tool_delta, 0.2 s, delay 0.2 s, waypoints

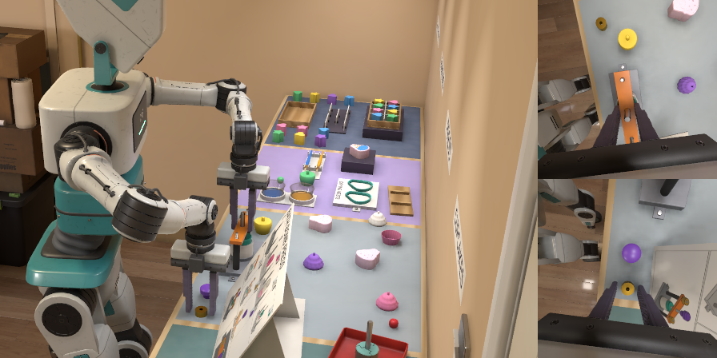R -125 1030 1510, 0 100 0, 98 0 -18, 46. L -36 942 1767, 0 100 0, 98 0 -18, 32. Base. Camera 1049, 1 42 91, 100 -4 0

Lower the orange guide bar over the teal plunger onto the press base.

R500501505500500500500 L500500500500500501469 B500500500
